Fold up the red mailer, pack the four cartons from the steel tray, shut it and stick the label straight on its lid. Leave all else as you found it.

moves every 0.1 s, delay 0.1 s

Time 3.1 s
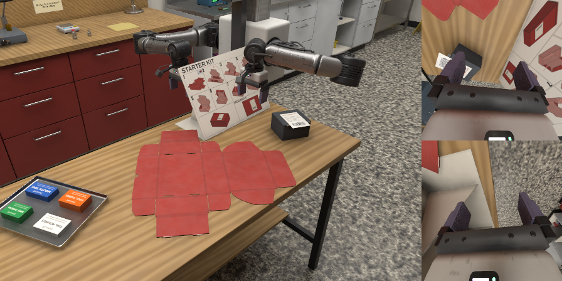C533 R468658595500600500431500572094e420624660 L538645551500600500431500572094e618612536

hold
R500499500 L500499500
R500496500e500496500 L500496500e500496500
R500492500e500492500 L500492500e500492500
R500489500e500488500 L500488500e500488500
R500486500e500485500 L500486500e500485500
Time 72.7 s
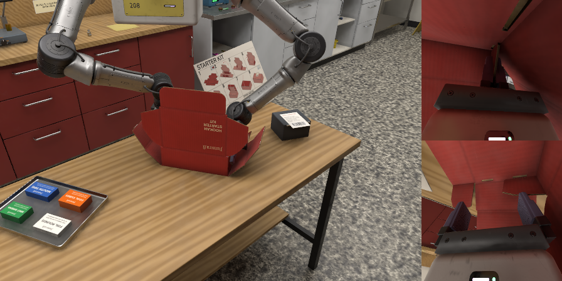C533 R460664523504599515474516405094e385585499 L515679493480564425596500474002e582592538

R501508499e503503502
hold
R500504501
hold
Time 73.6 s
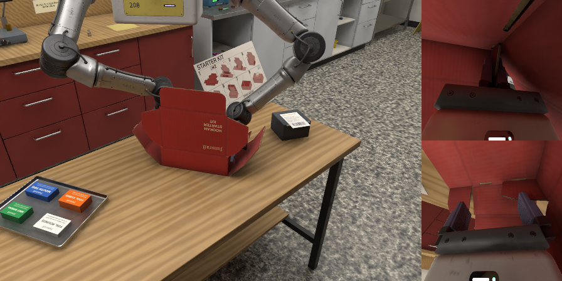C533 R461667523504599514474514405093e387586499 L515679493480563425597500474010e581592538

L501500500500500500500
hold
hold
hold
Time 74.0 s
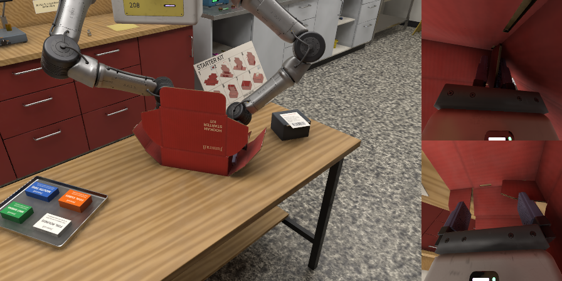C533 R462667523504599513474514404093e388587499 L515679492480563425597500474018e581592538

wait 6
L504491511501500500500
L508482521502500499500
L510478526503499499500
L509479523503498501508
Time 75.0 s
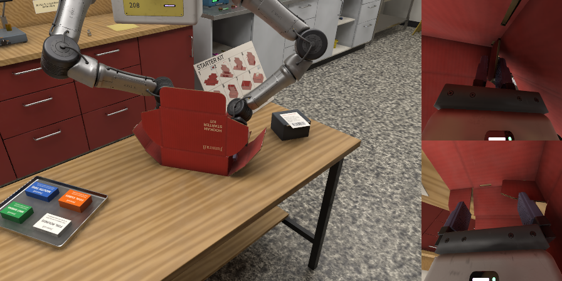C533 R462667523504599513474514404093e388587499 L517675497480564426596500474018e584589540

L508479520504493508500
L508480518505486515514
L508480516506477523500
L508480515508470530521
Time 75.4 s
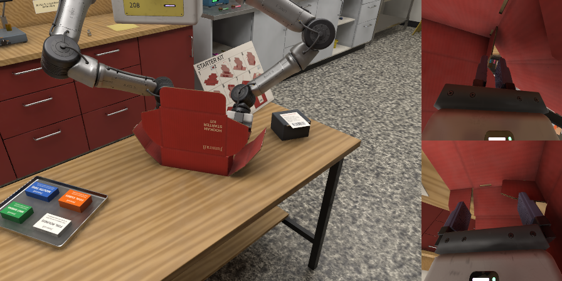C533 R462667523504599513474514404093e388587499 L520667505481567428598511484018e590582545

L508481514509464536500
L508483513510461540511
L508485514510461541500
L508488515510462539503e507487509
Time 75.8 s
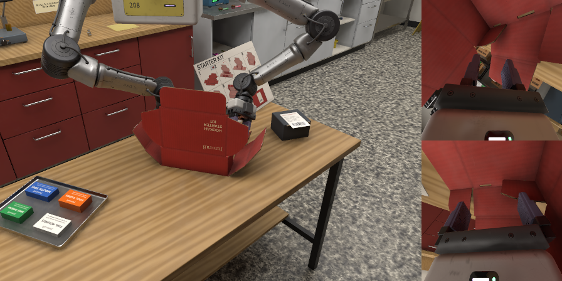C533 R462667523504599513474514404093e388587499 L523659511483567428578554533046e594577551

L508492517509464536500
L508496518509466533500
L509502521509467533500
L509507523509466533500
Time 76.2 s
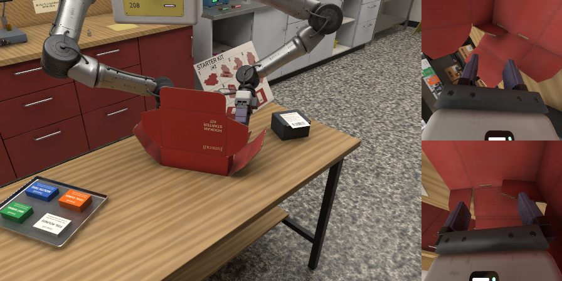C533 R462667523504599513474514404093e388587499 L527655518485569429516573567049e597572556

L509513525510465535500
L508516525511463536497
L508518525511462537500
L508518525511463536500
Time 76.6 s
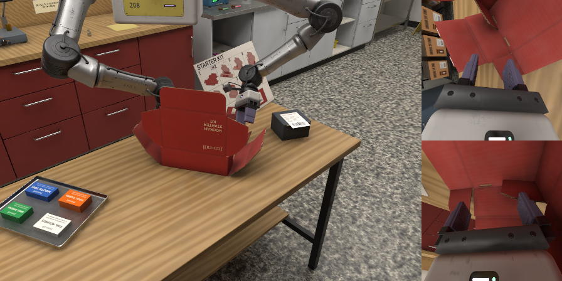C533 R462667523504599513474514404093e388587499 L530660527485572432449554567049e598572560

L508518524510466533500
L507515520509470529500
L505510514506479520500e499503502
L503506508504489511500
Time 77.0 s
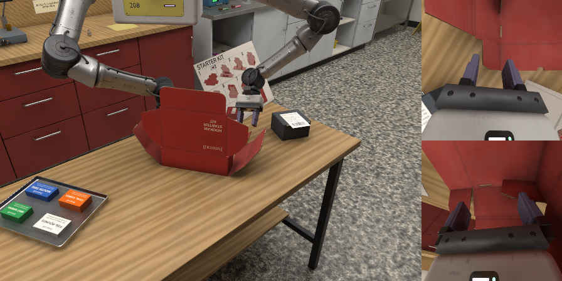C533 R462667523504599513474514404093e388587499 L533667537484574435407511536046e597573564

L501502503502496505500
hold
hold
hold
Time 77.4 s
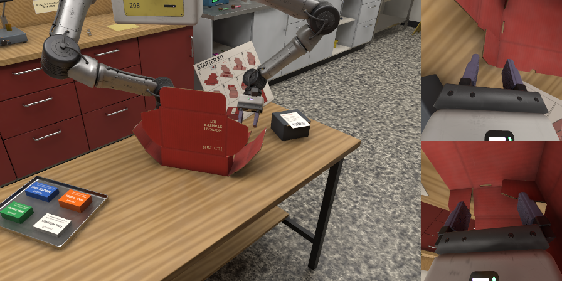C533 R462667523504599513474514404093e388587499 L534668539482575436403500526046e597573564

L499514487
L497527475500500500497
L494529472
L494521481500500500500
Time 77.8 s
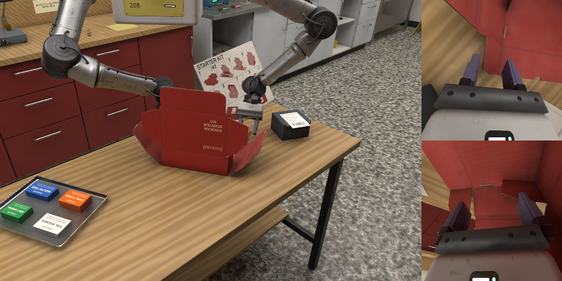C533 R462667523504599513474514404093e388587499 L533675532482574436403500526046e596578563

L493512491
L491505498
L489500503500500500472
L489499504500500500460
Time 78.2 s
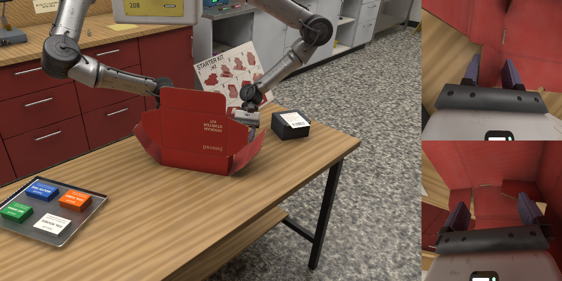C533 R462667523504599513474514404093e388587499 L530680529482574435403500526039e593584563

L491499504500500500465
L494499503
L497499502
L499499501502500499500
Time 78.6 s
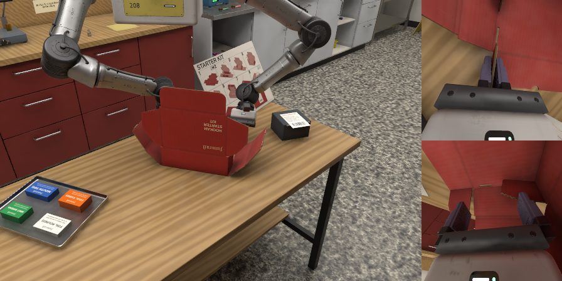C533 R462667523504599513474514404093e388587499 L526679530482574435404499526004e591586563

L502498497511500496500
L501495494522500493500
L500495492528500492500
L500495492529500492500
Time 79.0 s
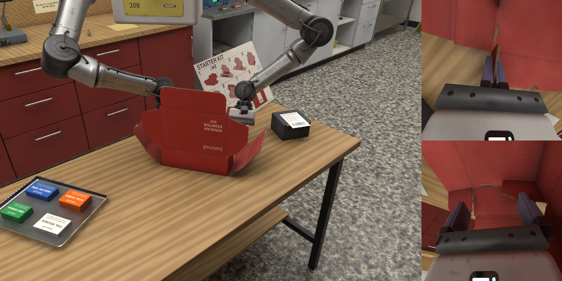C533 R462667523504599513475514404093e388587499 L525678528487586452404500527002e592584559

L499496492530499492500e496495466
L499497491531499492500
L499498490531499491500
L498500490532499491500
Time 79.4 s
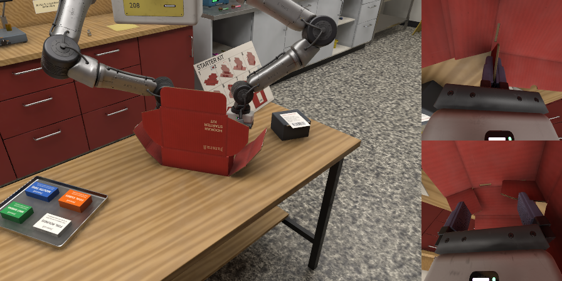C533 R462667523504599513474514404093e388587499 L525676524497600490404500527002e591582547

L498501490533499491500
L498503489534500491500
L498502492526500493500
L499501496514500496500
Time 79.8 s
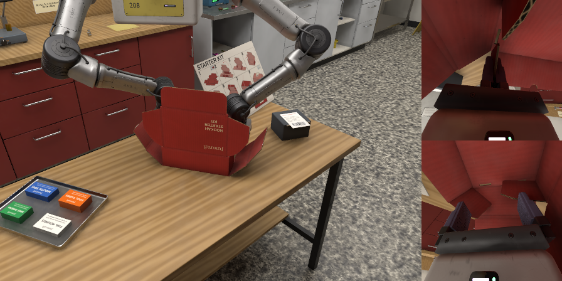C533 R462667523504599514475514404093e388587499 L523676520510593536404500527002e583587533

hold
hold
R498504500504496500500
R497503500505492500500
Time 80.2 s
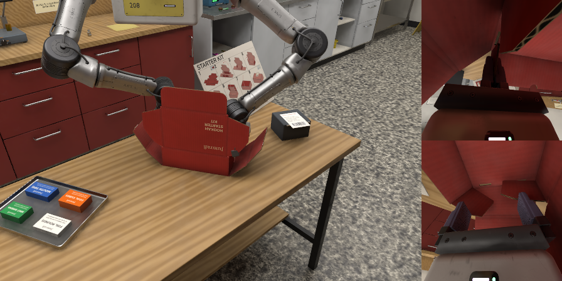C533 R462667523504599514475514404093e388587499 L523676519511590541403500526002e579589530

R497503500506489499500
R498503500506488499500
R498503500505489499500
R498504501503491500500
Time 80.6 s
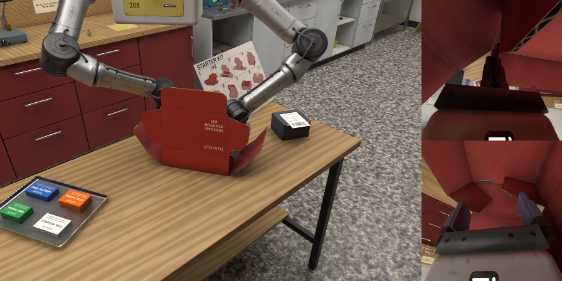C533 R461666522502598519489520403093e388585498 L523676519511590541404500526002e579589530

R498506502497494500500
R499508502493496500500
R500507502495498500500
hold
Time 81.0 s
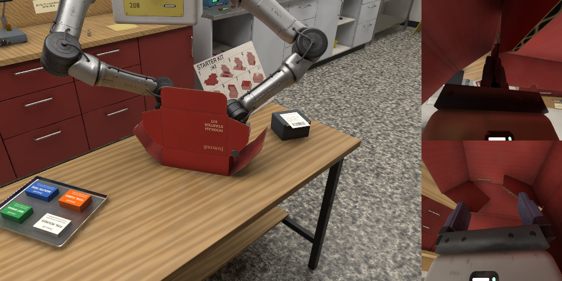C533 R460667522501599512496512401093e389584498 L523676519511590541404500526002e579589530

hold
L500500500501500500516
hold
hold
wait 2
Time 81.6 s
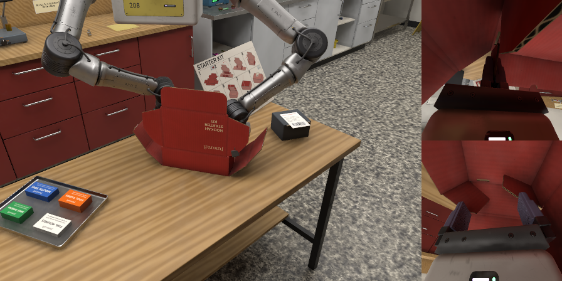C533 R460667523501599512496512401094e390584498 L523676519511590541404500526005e579589529

hold
L501497501
L503483504
L504466505
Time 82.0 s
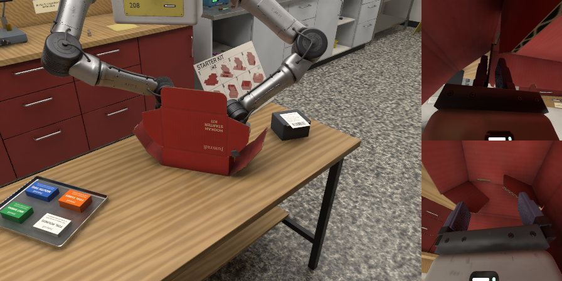C533 R460667523501599512496512401094e390584498 L523676519511590542404500526018e579589529

L500454497
L496452486499500501504
L506460473492499507500
L523472464484498514509
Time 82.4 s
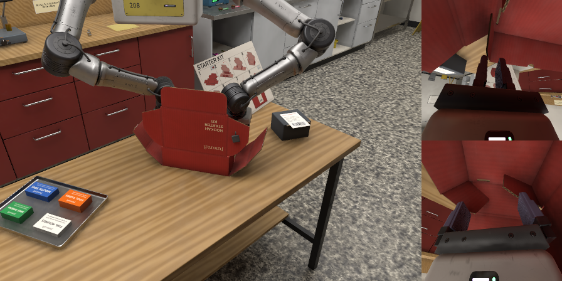C533 R460667523501599512496512401094e390584498 L523660517511591541404499527018e584581530

L540482459477496520500
L547489458476496524500
L554498465483497522500
L555508473492498519500
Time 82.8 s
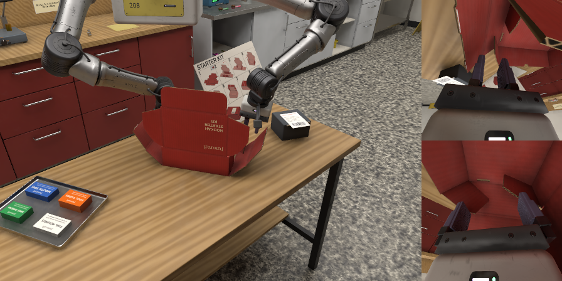C533 R460667523501599512496512401094e390584498 L536651502485598515405482525027e596564541

L547521483499499516500
L534531491503500514500
L510535499504500513500e492521491
L488531504503500513500
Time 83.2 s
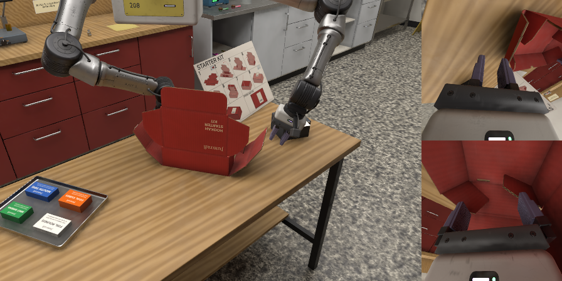C533 R460667523501599512496512401094e390584498 L555658494462592511411460524027e598562545

L468518509503500512500
L458504512503500511500
L458495512502500509500
L465493510502500508500
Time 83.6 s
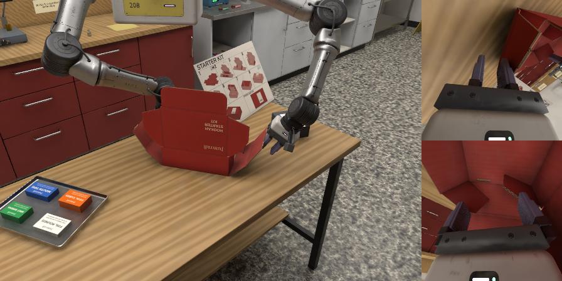C533 R460667523501599512496512401094e390584498 L544666496446583515420444522027e594570542

L478495507
hold
hold
hold
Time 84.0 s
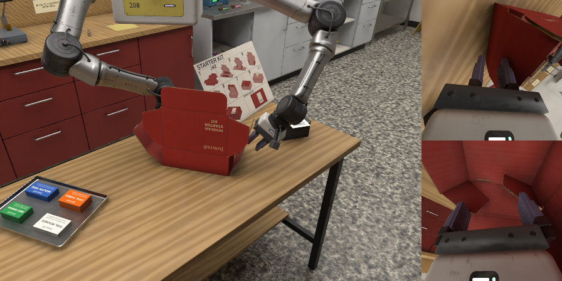C533 R460667523501599512496512401094e390584498 L535664499441579516424439521027e594571542

R501505498501505500487
R503506495501510500475
R503507493499513501500
R502509493497514501500e500506503
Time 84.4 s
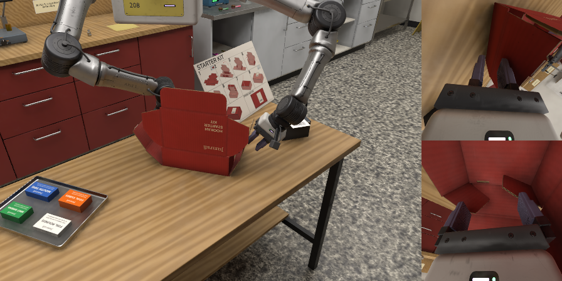C533 R461667522502599512490512401093e389585498 L535664499441579516424439521027e594571542

R499510495497510501500
hold
hold
R499506501500501500500
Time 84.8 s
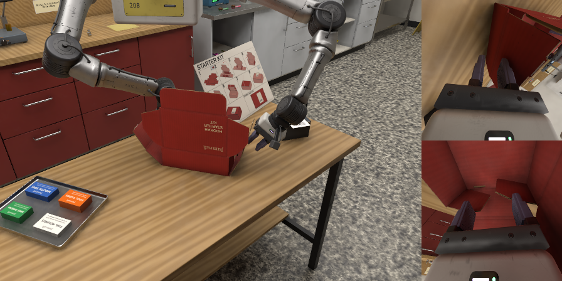C533 R462667519502600509478510403069e390586499 L535664499441579516424439521027e594571542

L500500501
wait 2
R500507498495505501490
R500509496491510503482
R500511495488511504500
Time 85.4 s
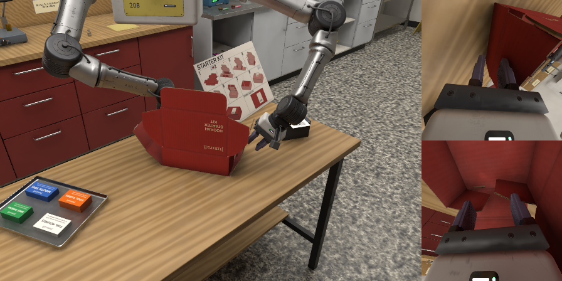C533 R462667519502600508476508403068e390586499 L535664499441579516424439521027e594571542

R500512497487509504500
R500509500490506503500
R500507502
hold
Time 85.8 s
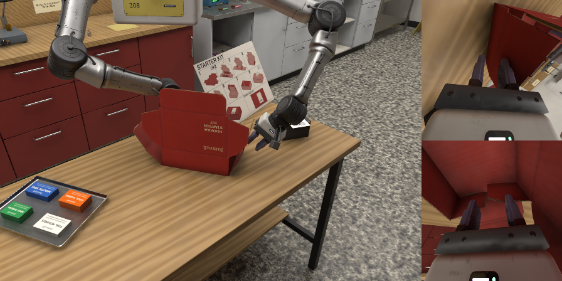C533 R462669516497600492465492407049e393588500 L535664499441579516424439521027e594571542

hold
hold
hold
L492504504502500509500
L484506507504500516515
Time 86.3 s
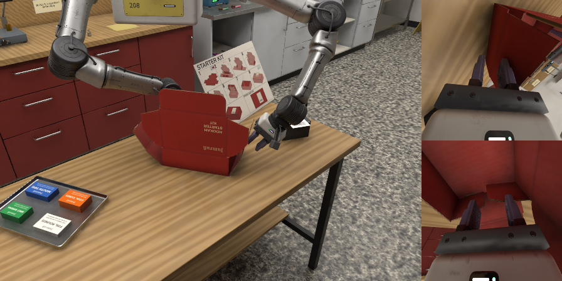C533 R462669516497600491465491407049e393588500 L534664499440578516424438521027e594571542

L482505508
L485501506501500503528
L487500505500500499500
L487501505500500498521
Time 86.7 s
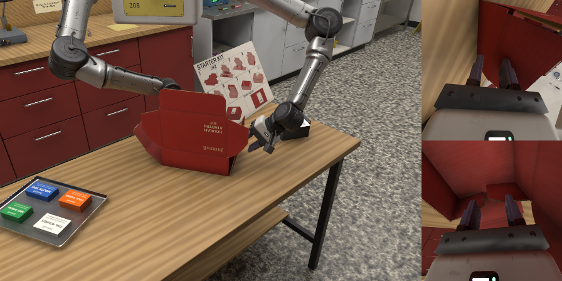C533 R462669516497600491464491407049e393588500 L528665501431569519433428519037e592576542

L485507506499500497500e497502494
L483511507499500494500
L484511507497500487496
L486509507495500480494
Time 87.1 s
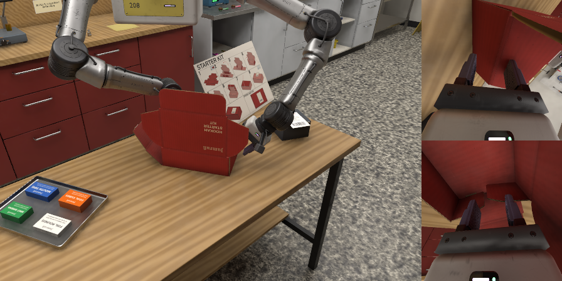C533 R462669516497600491464491407049e393588500 L521668503435574518429433519054e591577540

L488508506494500477500
L488507506495500478500
L489508505495500478500
L492509504494500478495
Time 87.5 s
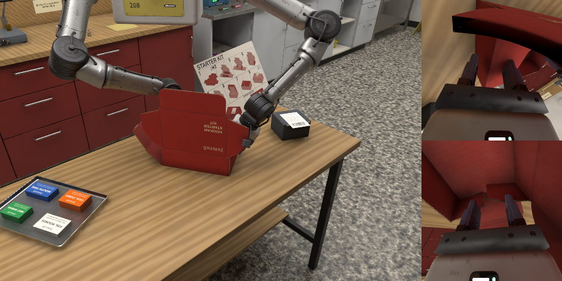C533 R463669516497600491464491407049e393588500 L517670504460591511412459524050e589577535

L496510503494500478500
L499511503494500478496
L501514502494500478500
L504518501494500478497
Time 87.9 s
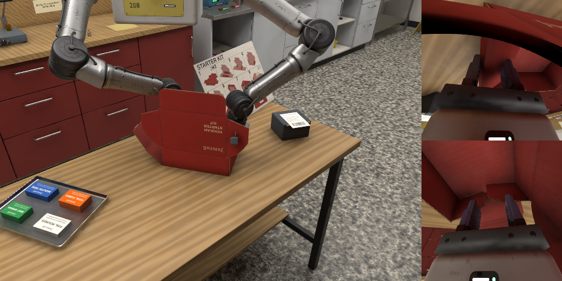C533 R463669516497600491464491407049e393588500 L515674504489599503404489526041e584583531

L508519500495500481500
L509517500496500485500
L508511501498500490500
L504505501499500496487
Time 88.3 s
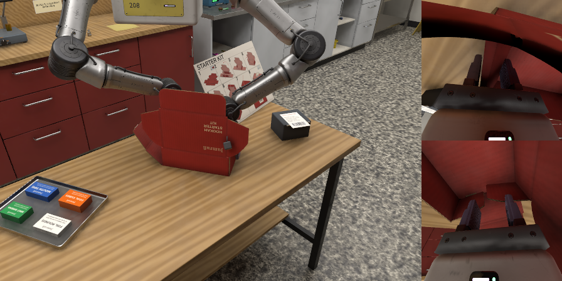C533 R462669516497600491464491407049e393588500 L518680504513599496404514526038e578590528

L503501501500500499500
L505501501500500499490
L506501501500500498490
L507501500500500497490
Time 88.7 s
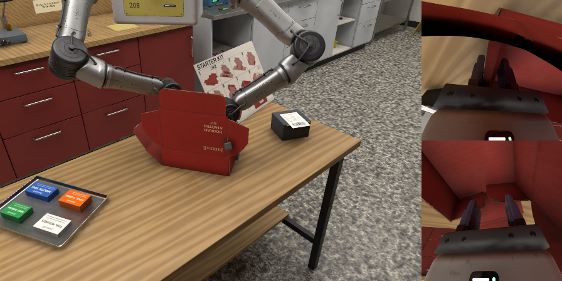C533 R462669516497600491464491407049e393588500 L518680504512599496404513526027e577591528

L508502500500500496490
L508502500499500496490
L507502500499499496490
L504502501499499496492
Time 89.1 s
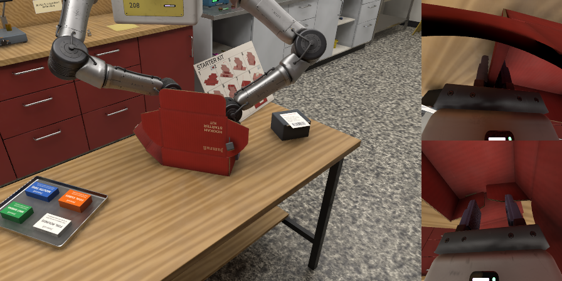C533 R462669516497600491464491407049e393588500 L520680503512599496404513526015e578590529

L502502501500500497493
L502502501500500497493
L503502501500499497493
hold
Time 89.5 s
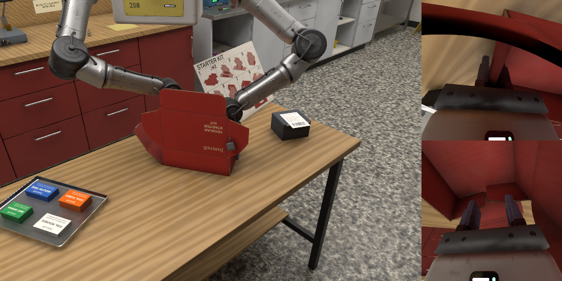C533 R462669516497600491464491407050e393588500 L520680503512599496404512527014e579589529

hold
L501505501501500502508
L500508502502499507500
L500513502502499507508
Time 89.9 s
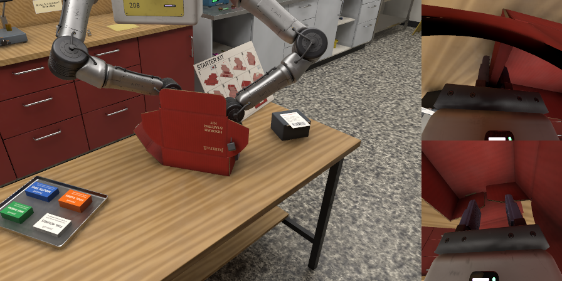C533 R462669516497600491464491407050e393588500 L520680503507600498404507527011e579589529

L501518502501499505508
L500511501501500504500
hold
L501509501501500501508
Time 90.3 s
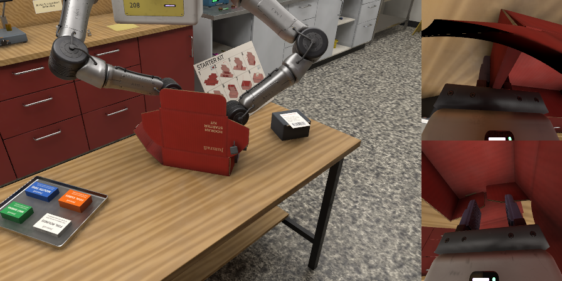C533 R463669516497600491464491407049e393588500 L519683503501600499403501526010e580589530

hold
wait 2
R498502503 L502505501501501501490
R498499503 L503501501
R499498503
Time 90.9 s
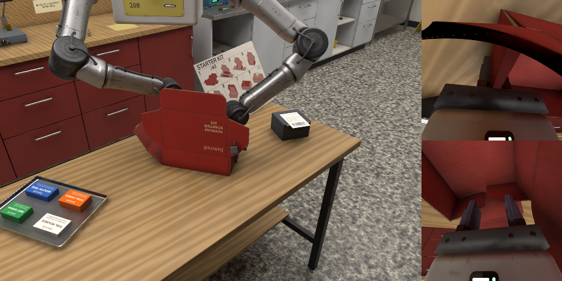C533 R462669516497600491464491407049e393588500 L519683503500600499404500527009e580589530

hold
hold
L501501500
R500497500
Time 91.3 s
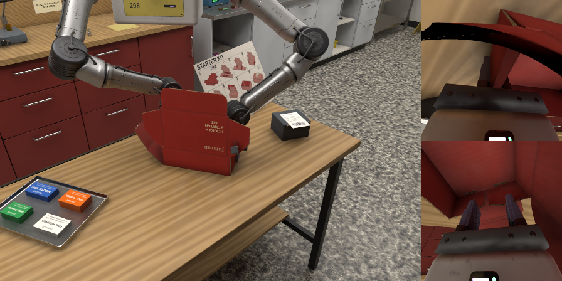C533 R462668517497600491464491407051e393588500 L520683503500600500404500527009e580588530

R501483499
R501468499500500500497e498481490
R498466500501502500500e494480490
R493473503501506499500e490487494
